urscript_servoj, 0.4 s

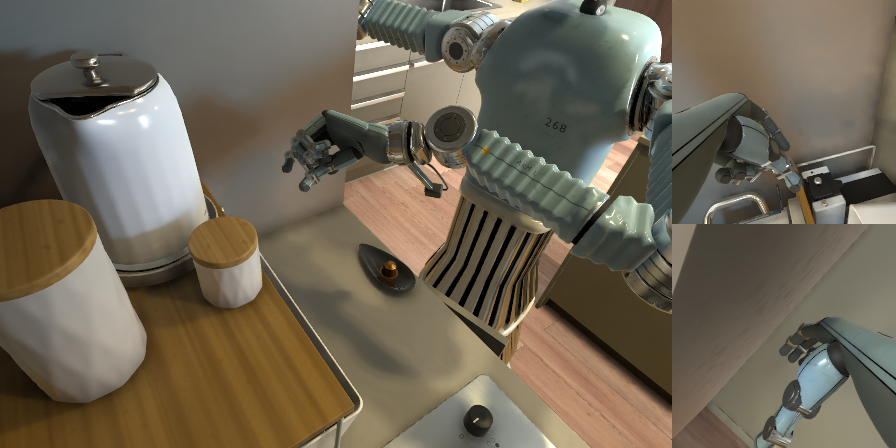R joints -5 83 58 122 89 -94 25, 372 -393 356, 0 0 -100, 100 0 0, 108, tips 16 23 126, 25 155 127, 7 155 127, -11 156 122, -28 156 103. L joints 77 37 -66 115 35 -38 -15, 496 -190 225, 85 -16 -50, 18 98 0, 16, tips 16 -61 127, 17 -117 127, 6 -69 81, -9 -63 71, -21 -61 62. Torso joints 439. Camera 836 222 602, -54 -51 -67, -72 69 5
servoj([-0.0793, 1.4521, 1.0165, 2.1265, 1.5528, -1.6324, 0.4428]) # right
rq_move(0) # right
set_thumb([0.016, 0.023, 0.126]) # right
set_index([0.025, 0.155, 0.127]) # right
set_middle([0.007, 0.155, 0.127]) # right
set_ring([-0.011, 0.156, 0.122]) # right
set_little([-0.028, 0.156, 0.103]) # right
servoj([1.3428, 0.6489, -1.1515, 2.0055, 0.6085, -0.6563, -0.2699]) # left
rq_move(217) # left
set_thumb([0.016, -0.061, 0.127]) # left
set_index([0.017, -0.117, 0.127]) # left
set_middle([0.006, -0.069, 0.081]) # left
set_ring([-0.009, -0.063, 0.071]) # left
set_little([-0.021, -0.061, 0.062]) # left
set_torso([0.439])

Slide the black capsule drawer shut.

servoj([1.3231, 0.6736, -1.1159, 2.1449, 0.5732, -0.7633, -0.2125]) # left
rq_move(175) # left
set_thumb([0.016, -0.048, 0.127]) # left
set_index([0.016, -0.129, 0.127]) # left
set_little([-0.020, -0.061, 0.062]) # left
